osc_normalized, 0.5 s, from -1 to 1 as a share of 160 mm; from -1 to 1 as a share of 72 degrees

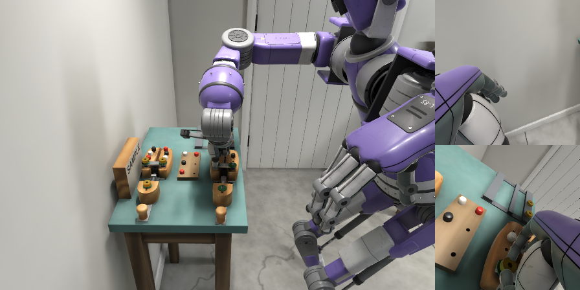R 448 -30 52, 0 0 -100, -11 -99 0, 5, tips 18 32 106, 18 60 108, 7 44 63, -10 42 57. L 269 441 332, 0 0 -100, -98 -18 0, 96, tips 15 12 123, 21 -106 124, 4 -106 125, -13 -107 122. Base. Camera 438 709 573, 1 -85 -52, -100 -1 0

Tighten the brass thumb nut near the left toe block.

[0.002, 0.012, -0.003, 0.000, -0.004, -0.806, 1.00, 0.000, 0.000, 0.000, 0.000, 0.000, 0.000, 0.000, 0.000, 0.000, 0.000, 0.000, 0.000, 0.000, 0.000, 0.000, 0.000, 0.000, 0.000, -1.00, 0.000, 0.000, 0.000, 0.000, 0.000, 0.000, 0.000, 0.000, 0.000, 0.000, 0.000, 0.000, 0.000, 0.000, 0.000]
